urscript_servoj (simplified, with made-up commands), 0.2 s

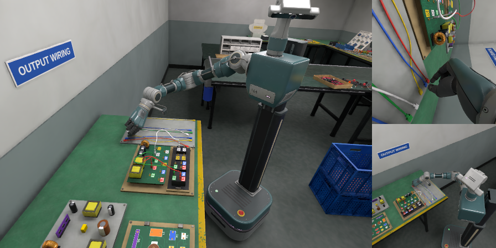R joints 29 55 -30 93 58 -43 -52, 636 -324 841, 55 -34 -77, 53 85 0, 0, tips 15 38 125, 16 56 125, 6 43 74, -10 40 66, -22 39 59. Torso joints 653. Base. Camera 942 457 1425, -55 -64 -54, -78 62 5
servoj([0.5093, 0.9608, -0.5248, 1.6190, 1.0144, -0.7423, -0.9076])
rq_move(255)
set_thumb([0.015, 0.038, 0.125])
set_index([0.016, 0.056, 0.125])
set_middle([0.006, 0.043, 0.074])
set_ring([-0.010, 0.040, 0.066])
set_little([-0.022, 0.039, 0.059])
set_torso([0.653])
set_base([0.000, 0.000, 0.0000])

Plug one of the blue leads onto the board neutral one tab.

servoj([0.5035, 0.9589, -0.5262, 1.6172, 1.0098, -0.7375, -0.9074])
set_little([-0.021, 0.039, 0.059])
set_base([0.000, 0.000, 0.0004])
